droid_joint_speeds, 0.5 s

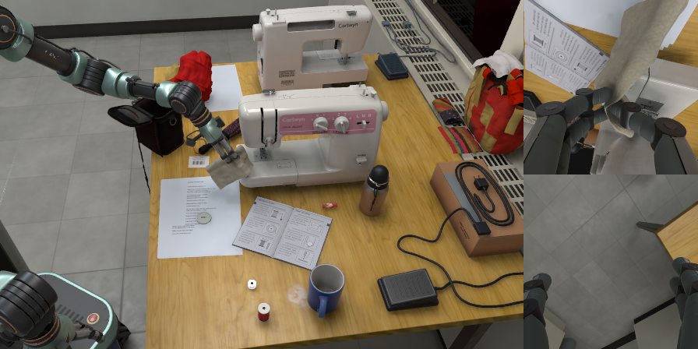R joints 56 0 58 0 -114 -90, 656 -237 1123, 0 0 -100, 0 100 0, 126, tips 0 -75 146, 12 74 147, -12 74 147. L joints 8 39 90 29 -67 -48, 575 500 997, 52 17 -84, -60 78 -21, 0, tips 0 6 143, 12 -7 144, -12 -6 145. Torso joints 863. Camera 1112 -395 1984, -31 63 -72, 89 46 2

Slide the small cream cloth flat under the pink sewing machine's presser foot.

[0.00, 0.00, 0.01, 0.00, 0.00, 0.00, 0.00, 0.000, 0.000, 0.000, 0.000, 0.000, 0.000, 0.000, 0.000, 0.000, 0.01, 0.06, -0.25, 0.09, 0.18, -0.14, 1.00, 0.000, 0.000, 0.000, 0.000, 0.000, 0.000, 0.000, 0.000, 0.000, 0.000]
